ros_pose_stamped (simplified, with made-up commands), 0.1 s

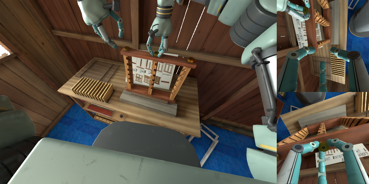R 566 -11 411, 0 -1 -100, 81 58 -1, 23, tips 0 -19 146, 21 8 146, -16 5 145. L 487 180 494, 32 -27 -91, -93 -28 -24, 48, tips 0 32 147, 28 -16 147, -28 -16 147. Base. Camera 101 13 669, 60 10 -80, 16 -99 0
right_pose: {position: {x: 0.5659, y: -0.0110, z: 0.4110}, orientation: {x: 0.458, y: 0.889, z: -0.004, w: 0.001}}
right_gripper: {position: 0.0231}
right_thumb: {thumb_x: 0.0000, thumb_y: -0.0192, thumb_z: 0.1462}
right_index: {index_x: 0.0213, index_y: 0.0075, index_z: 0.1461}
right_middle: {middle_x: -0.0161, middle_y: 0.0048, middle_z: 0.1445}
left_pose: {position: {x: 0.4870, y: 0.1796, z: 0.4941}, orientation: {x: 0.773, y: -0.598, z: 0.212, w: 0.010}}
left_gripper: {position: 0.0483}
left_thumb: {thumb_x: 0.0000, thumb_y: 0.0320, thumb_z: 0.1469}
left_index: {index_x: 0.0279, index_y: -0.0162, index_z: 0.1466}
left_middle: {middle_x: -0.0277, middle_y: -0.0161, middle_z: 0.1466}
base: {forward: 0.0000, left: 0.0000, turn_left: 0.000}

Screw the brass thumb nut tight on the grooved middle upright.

right_pose: {position: {x: 0.5654, y: -0.0098, z: 0.4109}, orientation: {x: 0.459, y: 0.889, z: -0.004, w: 0.000}}
right_gripper: {position: 0.0080}
right_thumb: {thumb_x: 0.0000, thumb_y: -0.0041, thumb_z: 0.1392}
right_index: {index_x: -0.0008, index_y: -0.0013, index_z: 0.1351}
right_middle: {middle_x: -0.0012, middle_y: -0.0040, middle_z: 0.1367}
left_pose: {position: {x: 0.4873, y: 0.1813, z: 0.4917}, orientation: {x: 0.775, y: -0.595, z: 0.212, w: 0.010}}
left_gripper: {position: 0.0402}
left_thumb: {thumb_x: 0.0000, thumb_y: 0.0250, thumb_z: 0.1469}
left_index: {index_x: 0.0229, index_y: -0.0132, index_z: 0.1466}
left_middle: {middle_x: -0.0227, middle_y: -0.0131, middle_z: 0.1467}
base: {forward: 0.0000, left: 0.0001, turn_left: 0.000}
